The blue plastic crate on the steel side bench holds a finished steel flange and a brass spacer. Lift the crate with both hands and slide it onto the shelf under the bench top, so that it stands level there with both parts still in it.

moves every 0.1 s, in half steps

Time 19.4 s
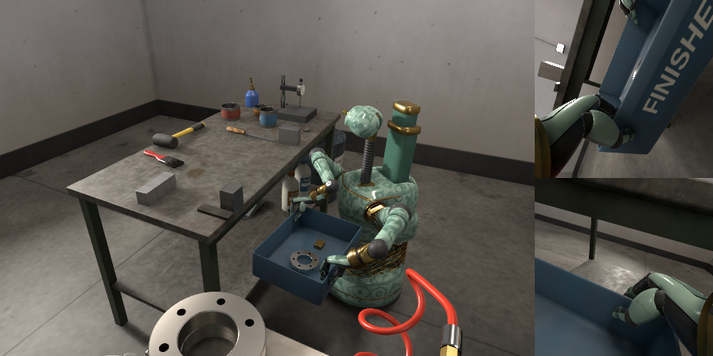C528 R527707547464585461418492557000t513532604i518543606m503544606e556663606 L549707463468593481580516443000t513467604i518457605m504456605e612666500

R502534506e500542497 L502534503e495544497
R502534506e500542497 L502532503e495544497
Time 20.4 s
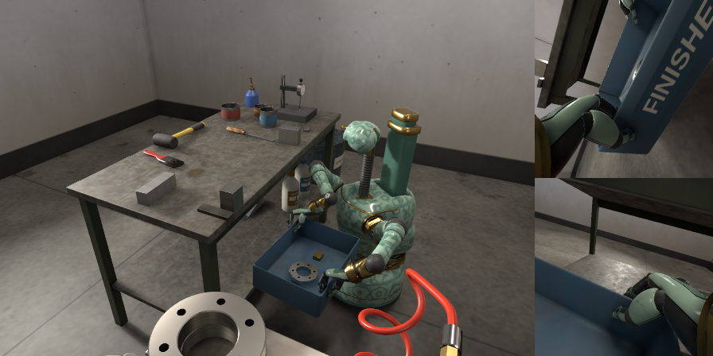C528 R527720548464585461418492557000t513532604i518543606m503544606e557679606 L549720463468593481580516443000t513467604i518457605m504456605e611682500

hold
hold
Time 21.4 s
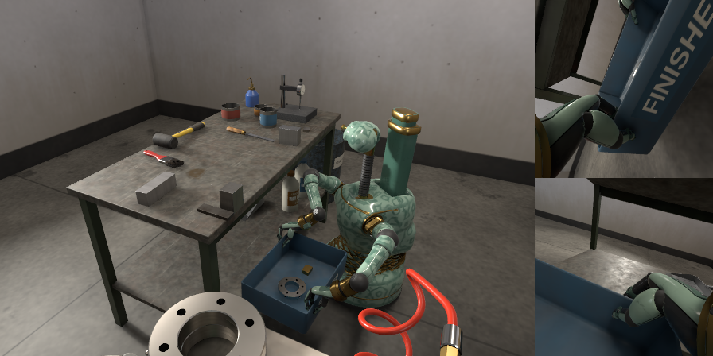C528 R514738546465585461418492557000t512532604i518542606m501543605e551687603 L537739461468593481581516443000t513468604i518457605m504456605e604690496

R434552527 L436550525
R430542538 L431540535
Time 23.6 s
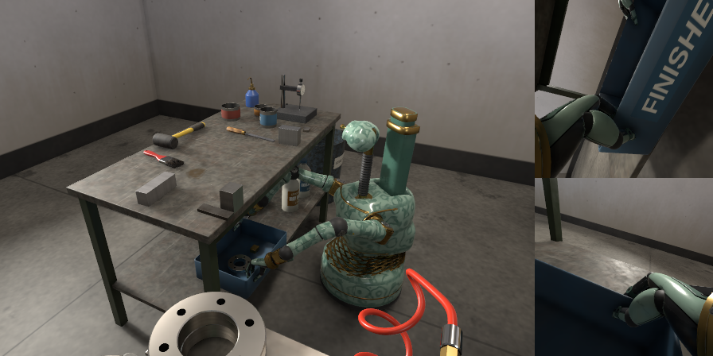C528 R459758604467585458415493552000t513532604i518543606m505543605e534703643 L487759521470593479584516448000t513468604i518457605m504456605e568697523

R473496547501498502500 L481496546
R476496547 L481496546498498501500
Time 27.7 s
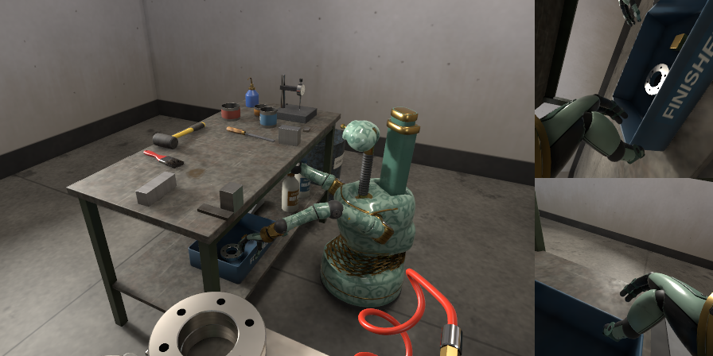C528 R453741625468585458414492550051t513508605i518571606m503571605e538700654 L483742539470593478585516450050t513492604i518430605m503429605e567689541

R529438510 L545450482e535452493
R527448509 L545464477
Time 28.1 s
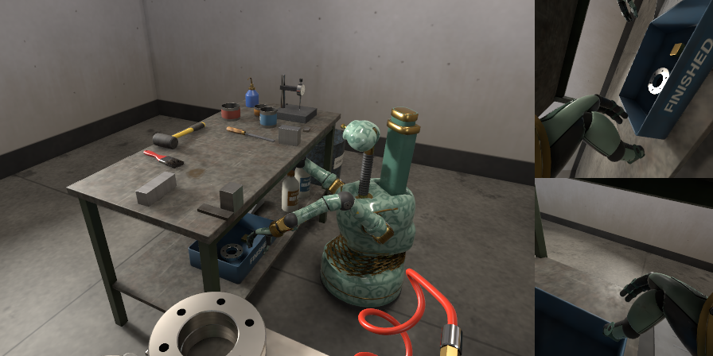C528 R458730627468585458414492550051t513508605i518571606m503571605e543694658 L493733534469593478585516450050t513492604i518430605m503429605e576679538

R514486502 L524494486
L514498492
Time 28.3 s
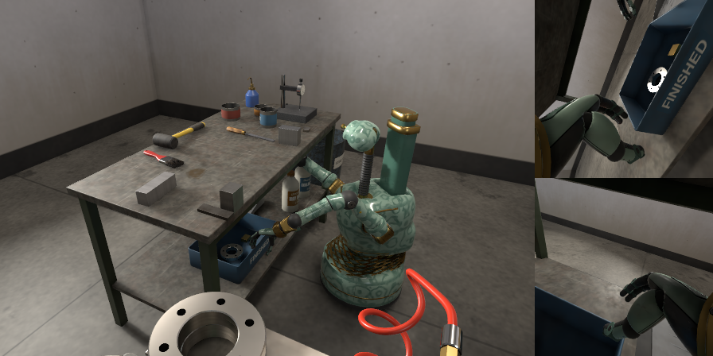C528 R460728627468585458414492550051t513508605i518571606m503571605e544694659 L495732533469593478585516450050t513492604i518430605m503429605e578677537

R503498500
hold
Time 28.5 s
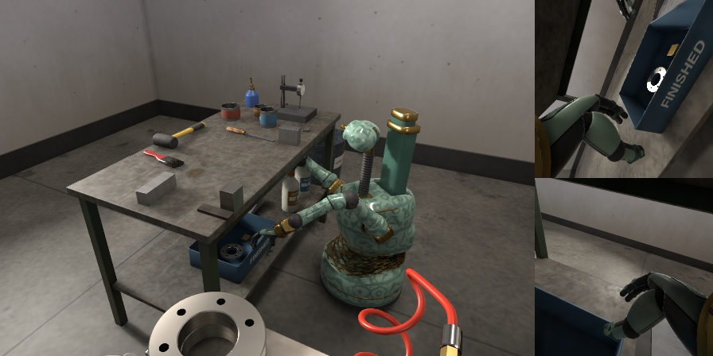C528 R460728627468585458414492550051t513508605i518571606m503571605e544694659 L496732532470593478585516450050t513492604i518430605m503429605e578677536

hold
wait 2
R502498496 L500498500
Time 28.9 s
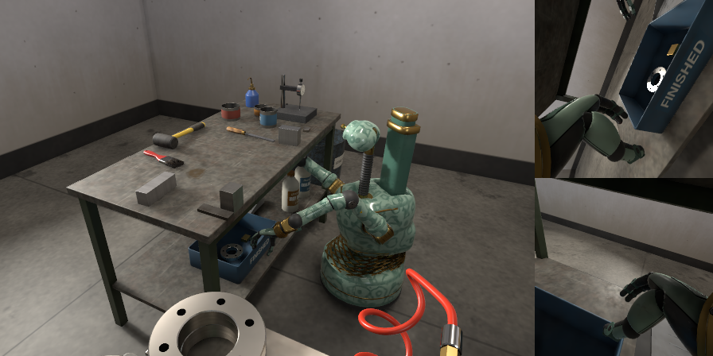C528 R460728627468585458414492550051t513508605i518571606m503571605e544694659 L496733532470593478585516450050t513492604i518430605m503429605e578677537

R501498494
hold
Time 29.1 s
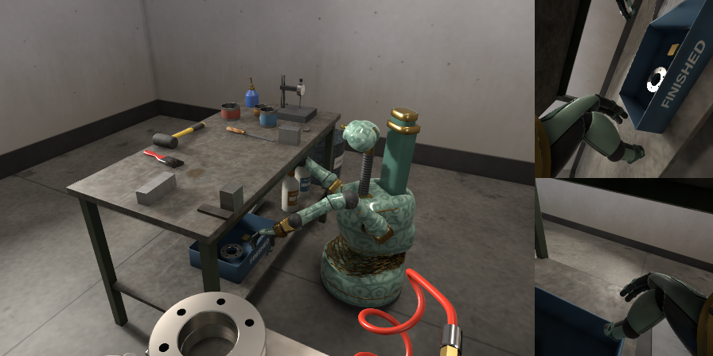C528 R460728627468585458414492550051t513508605i518571606m503571605e544694659 L495732533470593478585516450050t513492604i518430605m503429605e578677537

hold
hold
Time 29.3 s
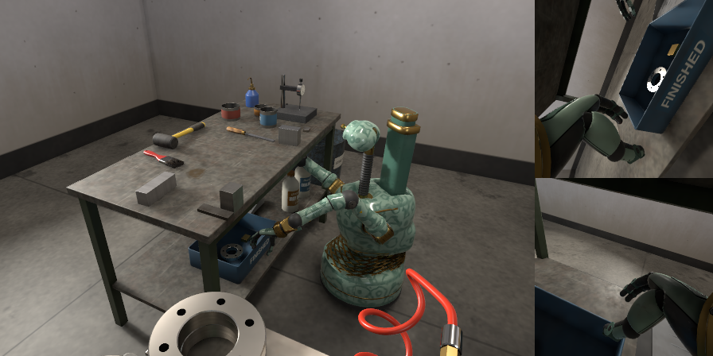C528 R459728627468585458414492550051t513508605i518571606m503571605e544694659 L495732532470593478585516450050t513492604i518430605m503429605e578677537

hold
hold
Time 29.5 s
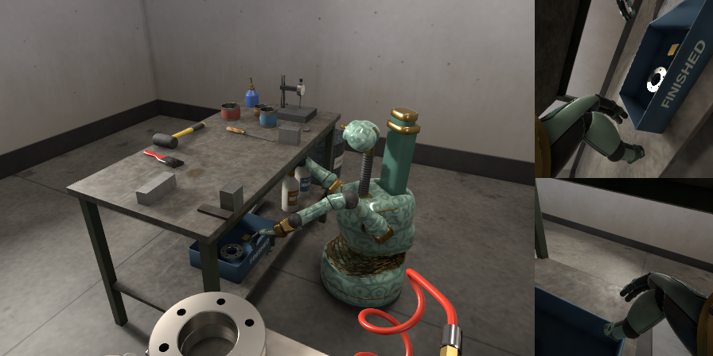C528 R459728627468585458414492550051t513508605i518571606m503571605e544694659 L495732533470593478585516450050t513492604i518430605m503429605e578677537

hold
hold
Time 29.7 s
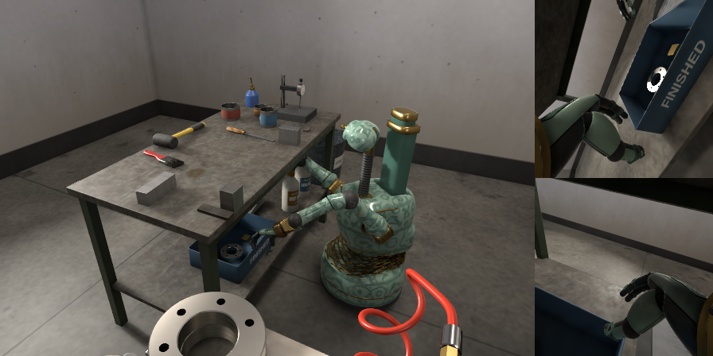C528 R459728627468585458414492550051t513508605i518571606m503571605e544694659 L495732532470593478585516450050t513492604i518430605m503429605e578677537

hold
hold
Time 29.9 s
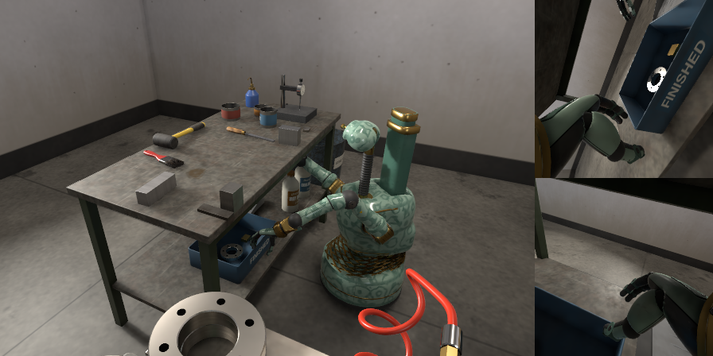C528 R459728627468585458414492550051t513508605i518571606m503571605e544694659 L495732532470593478585516450050t513492604i518430605m503429605e578677537

done
